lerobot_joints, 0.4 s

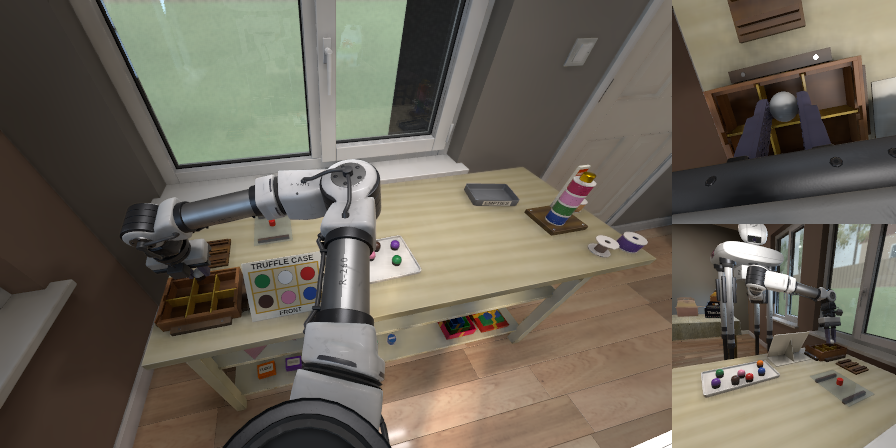R joints 28 102 -97 111 -98 78 88, 717 208 847, 28 -2 -96, -5 -100 1, 27. Torso joints 573. Base. Camera 251 -21 1371, 71 -19 -68, -26 -97 0
{"j1.pos": 27.7, "j2.pos": 102.0, "j3.pos": -97.1, "j4.pos": 110.9, "j5.pos": -97.7, "j6.pos": 78.5, "j7.pos": 87.9, "grip.pos": 24, "t1.pos": 573.2, "forward.pos": 0.0, "left.pos": 0.0, "turn_left.pos": 0.0}

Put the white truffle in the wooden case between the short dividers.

{"j1.pos": 27.2, "j2.pos": 101.1, "j3.pos": -98.3, "j4.pos": 111.5, "j5.pos": -99.2, "j6.pos": 77.7, "j7.pos": 89.3, "grip.pos": 23, "t1.pos": 573.3, "forward.pos": 0.1, "left.pos": 0.1, "turn_left.pos": 0.0}
